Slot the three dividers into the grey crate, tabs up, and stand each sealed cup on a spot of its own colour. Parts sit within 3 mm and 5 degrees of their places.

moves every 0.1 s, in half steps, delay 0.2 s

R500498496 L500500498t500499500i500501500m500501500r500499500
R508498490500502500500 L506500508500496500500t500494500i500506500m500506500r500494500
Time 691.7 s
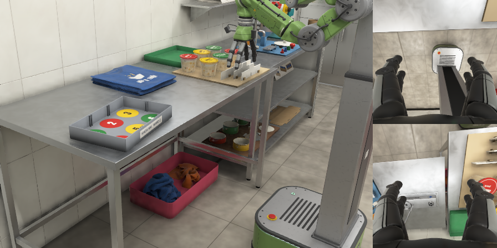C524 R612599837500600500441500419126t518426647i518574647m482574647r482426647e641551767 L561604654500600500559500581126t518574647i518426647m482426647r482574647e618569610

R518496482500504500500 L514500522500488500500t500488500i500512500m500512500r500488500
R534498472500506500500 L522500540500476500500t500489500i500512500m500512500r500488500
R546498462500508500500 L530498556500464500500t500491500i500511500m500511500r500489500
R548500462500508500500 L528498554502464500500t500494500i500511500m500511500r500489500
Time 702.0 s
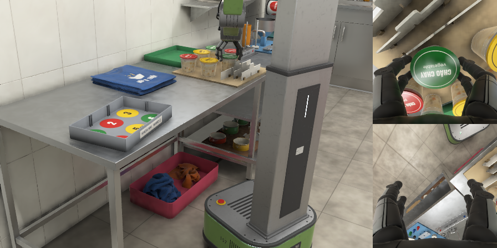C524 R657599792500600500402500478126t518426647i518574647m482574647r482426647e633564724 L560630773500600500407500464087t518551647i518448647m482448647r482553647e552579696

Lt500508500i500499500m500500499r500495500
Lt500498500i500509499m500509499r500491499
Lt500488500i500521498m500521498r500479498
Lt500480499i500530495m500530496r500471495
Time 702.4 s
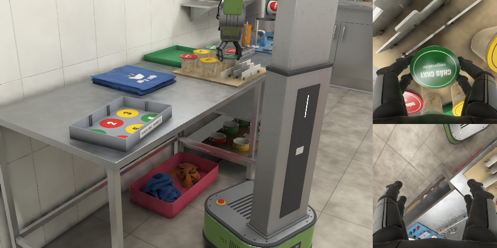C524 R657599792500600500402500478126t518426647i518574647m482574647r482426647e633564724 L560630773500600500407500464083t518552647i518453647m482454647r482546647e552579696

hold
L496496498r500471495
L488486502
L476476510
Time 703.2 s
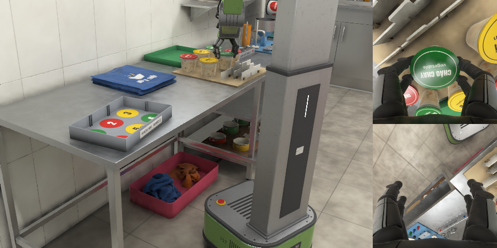C524 R657599792500600500402500478126t518426647i518574647m482574647r482426647e633564724 L554627776500600500407500464075t519547647i518457647m482457647r482544646e551577699

L488512502
hold
hold
hold
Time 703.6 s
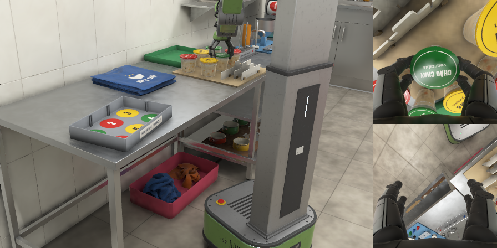C524 R657599792500600500402500478126t518426647i518574647m482574647r482426647e633564724 L550630778500600500407500464075t519547647i518457647m482457647r482544646e548576701

hold
L500500498t500488499i500521497m500521497r500478497
Lt500496500i500507500m500507500r500493500
Lt500501500i500499500m500499500r500501500
Lt500501500i500499500m500499500r500501500
L500498498t500501500i500499500m500498500r500501500
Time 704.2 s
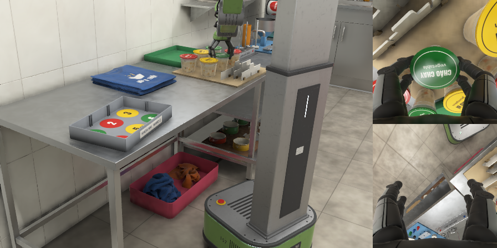C524 R657599792500600500402500478126t518426647i518574647m482574647r482426647e633564724 L550630778500600500407500464077t519548647i518456647m482456647r482545646e548576701

Lt500502500i500498500m500498500r500502500
Lt500505500i500493500m500493500r500506500
Lt500510500i500488500m500489500r500512500
Li500490500r500509500
Lt499502500i500495500r500505500
hold
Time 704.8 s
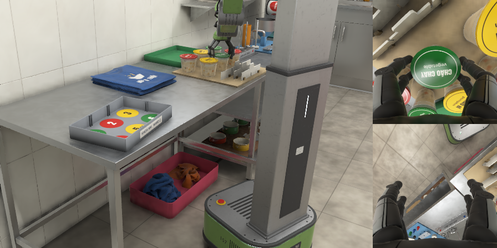C524 R657599792500600500402500478126t518426647i518574647m482574647r482426647e633564724 L550630778500600500407500464096t519558647i518446647m482446647r482555647e548576701

hold
L500496496t500499500
L500484496
L500470498
L498458498
L498452498
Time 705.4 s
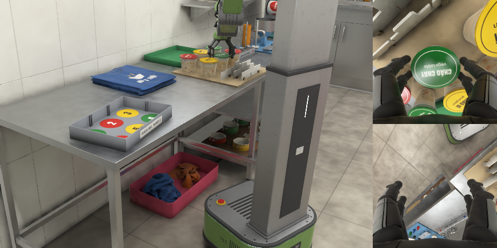C524 R657599792500600500402500478126t518426647i518574647m482574647r482426647e633564724 L550629778500600500407500464098t518557647i518443647m482443647r482557647e548576701

L500458496
L500470496
L500484496
L500492498
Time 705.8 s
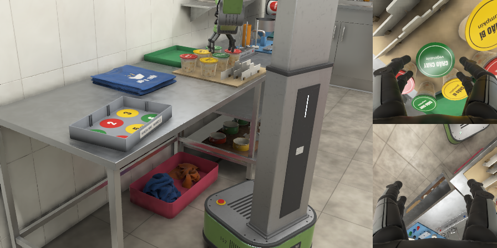C524 R657599792500600500402500478126t518426647i518574647m482574647r482426647e633564724 L550620778500600500407500464098t518557647i518443647m482443647r482557647e548573702

hold
hold
L508500490500508500500t500497500i500502500m500502500r500497500
L518500484500520500500t500491500i500508500m500508500r500492500
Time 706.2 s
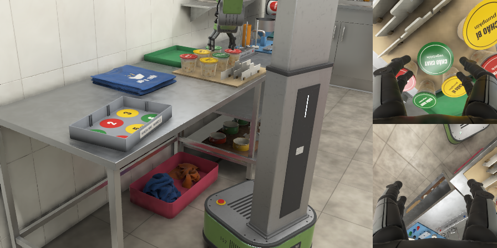C524 R657599792500600500402500478126t518426647i518574647m482574647r482426647e633564724 L550618778500600500407500464098t518557647i518443647m482443647r482557647e548572702

L528498478500536500500t500488500i500512500m500512500r500488500
L536498472500546500500i500512500m500512500r500488500
L540498468500554500500t500494500i500512500m500512500r500488500
L540498468500558500500i500512500m500512500r500488500
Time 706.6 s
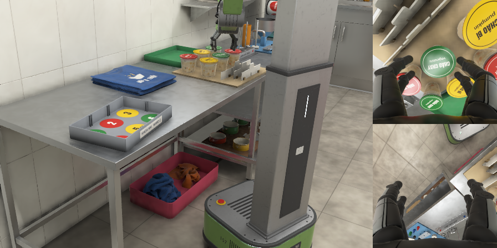C524 R657599792500600500402500478126t518426647i518574647m482574647r482426647e633564724 L554618775500600500402500478083t518549647i518450647m482450647r482550647e550573700

L542500468500558500500t500496500i500512500m500512500r500488500
L542502468500556500500t500494500i500512500m500512500r500488500
L538506470498552500500t500490500i500512500m500512500r500488500
L532512472498546498500t500488500i500512500m500512500r500488500
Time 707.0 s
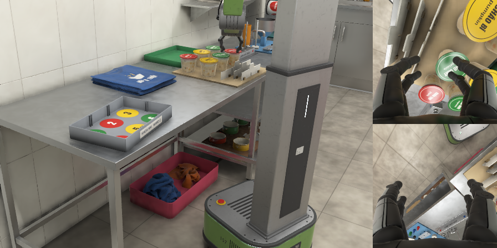C524 R657599792500600500402500478126t518426647i518574647m482574647r482426647e633564724 L563618769500600501402500520063t518543647i518464647m482464647r482536647e554575694

L524520480500534498500t500488500i500513500m500512500r500488500
L514524488500520500500t500488500i500506500m500505500r500493500
L506516492500510500500t500488500i500506500m500506500r500495500
Lt500497499i500506498m500506498r500495498
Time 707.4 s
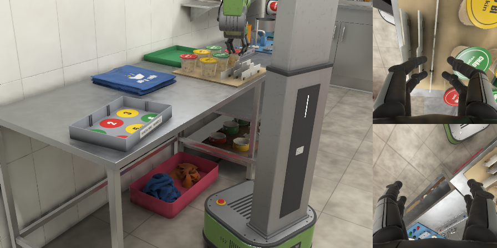C524 R657599792500600500402500478126t518426647i518574647m482574647r482426647e633564724 L570621764500600500414500552035t518530647i518479647m482478647r482522647e556576690

Lt500488495i500522491m500523491r500478491
Lt500496500i500501500m500501500r500498500
Lt500492498i500508497m500508497r500492497
Lt500504503i500490504m500491504r500508504
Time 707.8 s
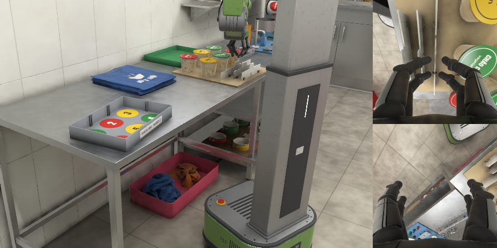C524 R657599792500600500402500478126t518426647i518574647m482574647r482426647e633564724 L571623764500600500417500556014t518519645i518489644m482489644r482512644e556578689

Lt500501502
L500504498t500502502r500507503
L498522498
L498542496m500499500
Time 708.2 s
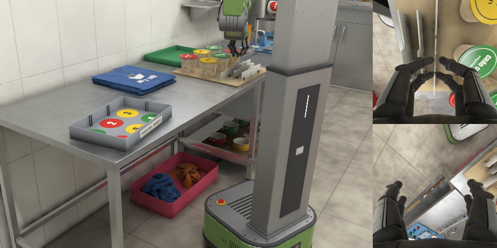C524 R657599792500600500402500478126t518426647i518574647m482574647r482426647e633564724 L571623763500600500417500555012t518516646i518488645m482488646r482512646e556578689

L498548496
L500542498
L500524498
hold
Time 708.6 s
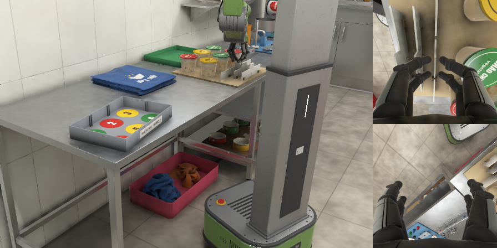C524 R657599792500600500402500478126t518426647i518574647m482574647r482426647e633564724 L571631763500600500417500555015t518516647i518485646m482485647r482515647e556581689

hold
hold
Lt500494500i500504500m500505500r500495500
hold
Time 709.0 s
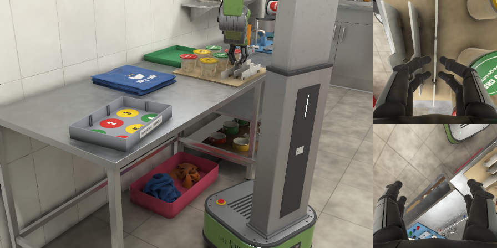C524 R657599792500600500402500478126t518426647i518574647m482574647r482426647e633564724 L571634763500600500417500555015t518516647i518485646m482485647r482515647e556582688

Lt500494500i500505500m500505500r500495500
Lt500494500i500505500m500505500r500495500
Lt500494500i500505500m500505500r500495500
Lt500499500i500505500m500506500r500495500
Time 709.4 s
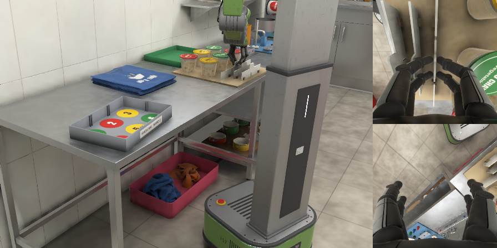C524 R657599792500600500402500478126t518426647i518574647m482574647r482426647e633564724 L571634764500600500417500555004t518509647i518489646m482490647r482510647e556582688

Lt500493496i500510495m500511495r500490495
Lt500480488i500527484m500528483r500474484
Lt500469479i500539470m500540469r500460469
Lt500468477i500542466m500542465r500458465
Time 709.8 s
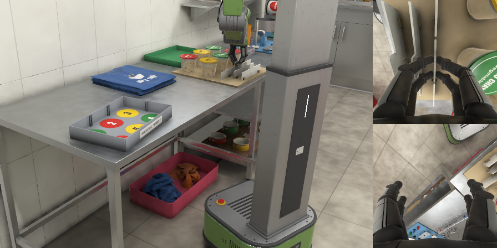C524 R657599792500600500402500478126t518426647i518574647m482574647r482426647e633564724 L571634763500600500417500555000t518507647i518492647m482492647r482508647e556582688

L500488498t500469478i500541467m500542466r500459467
L500470496
L500446496500498502500
L498420498
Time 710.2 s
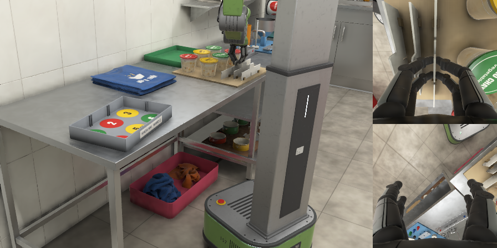C524 R657599792500600500402500478126t518426647i518574647m482574647r482426647e633564724 L571632764500600500417500556000t518506646i518493646m482493646r482506645e556582688

L482404492500500500500
L450404480
L416428467
L390464455498498500500
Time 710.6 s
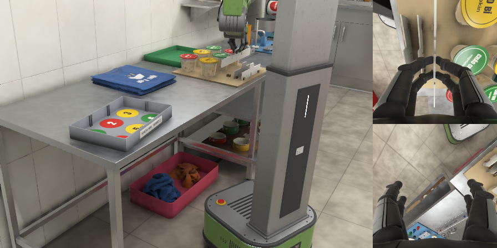C524 R657599792500600500402500478126t518426647i518574647m482574647r482426647e633564724 L568615763500600501417499555000t518506646i518493646m482493646r482506645e556576689

L376490447498496502500
L372500443498496502500
L374500439496496502500
L376500435
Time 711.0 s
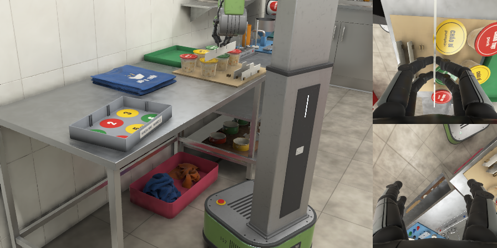C524 R657599792500600500402500478126t518426647i518574647m482574647r482426647e633564724 L545608753500600501416499554000t518506646i518493646m482493646r482506645e547572681

L378500431498498502500
L381500427498496502500
L383500423
L387502419498496502500
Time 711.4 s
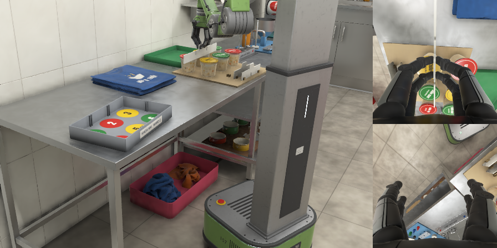C524 R657599792500600500402500478126t518426647i518574647m482574647r482426647e634564724 L519608740500600501415500552000t518506646i518493646m482493646r482506645e540571671

L391502413
L395500409498498502500
L399500405498498502500
L403500399498496502500
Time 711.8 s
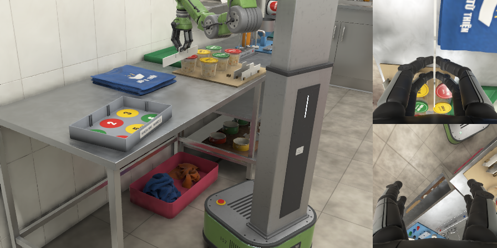C524 R657599792500600500402500478126t518426647i518574647m482574647r482426647e634564724 L495608722500600500413500550000t518506646i518493646m482493646r482506645e535570662

L407500393e484498476
L413500389498496502500e482502478
L421502385e484502478
L427500381496496502500e484500478
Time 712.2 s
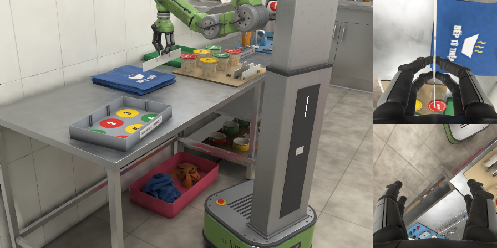C524 R657599792500600500402500478126t518426647i518574647m482574647r482426647e634564724 L474608701499600500412499548000t518506646i518493646m482493646r482506645e532569656

L435500378e482500478
L441500374498498500500e482500478
L447502370498496500500
L455500368
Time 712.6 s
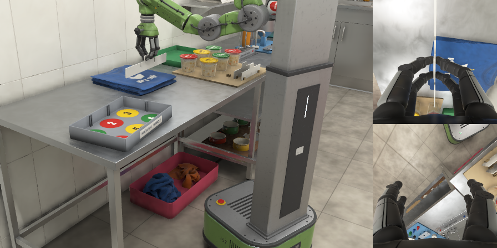C524 R657599792500600500402500478126t518426647i518574647m482574647r482426647e634564724 L459608676499600499411499546000t518506646i518493646m482493646r482506645e529570651

L463500366498498502500
L469500364498496502500e480500472
L477500362e478504468
L483500362496496502500
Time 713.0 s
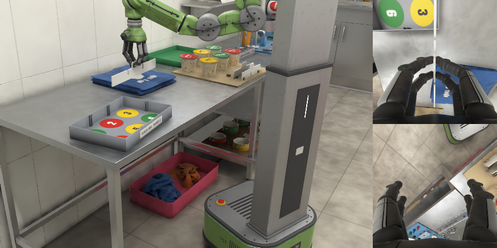C524 R656599792500600500402500478126t518426647i518574647m482574647r482426647e634564724 L450608648499600499410499544000t518506646i518493646m482493646r482506645e525569645

L489500360
L495500360498498500500
L501500360498496500500t500470480r500459468
L507500360
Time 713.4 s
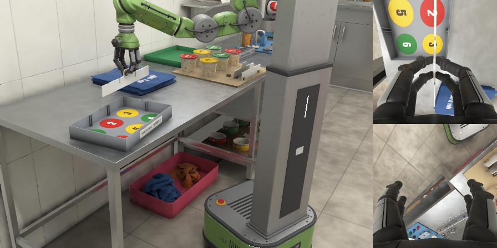C524 R656599792500600500402500478126t518426647i518574647m482574647r482426647e634564724 L447608619499600499409499542000t518506646i518493646m482493646r482506645e520568638

L511514372
L511540396498498502500
L510554432
L506552468
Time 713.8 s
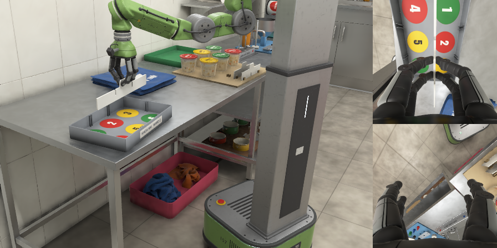C524 R656599792500600500402500478126t518426647i518574647m482574647r482426647e634564724 L448611592499600499408499540000t518506646i518493646m482493646r482506646e515567628

L504536490
L502516500
hold
L502500500
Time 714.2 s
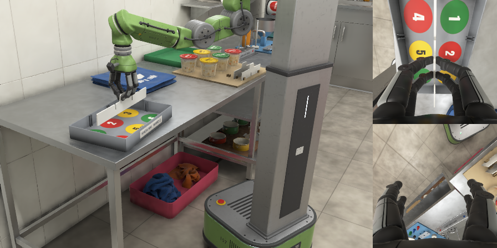C524 R656599792500600500402500478126t518426647i518574647m482574647r482426647e634564724 L448620585498600498408499540000t518506646i518493646m482493646r482506646e515571625

hold
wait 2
L504500500
hold
hold
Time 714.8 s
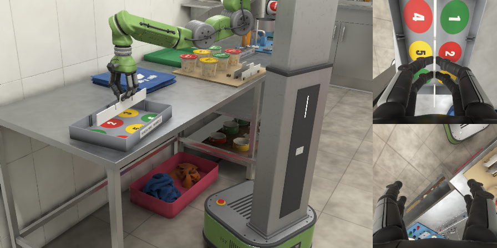C524 R656599792500600500402500478126t518426647i518574647m482574647r482426647e634564724 L449620585498600498408499540000t518506646i518493646m482493646r482506646e515572625

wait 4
L502498500500500498500
hold
hold
hold
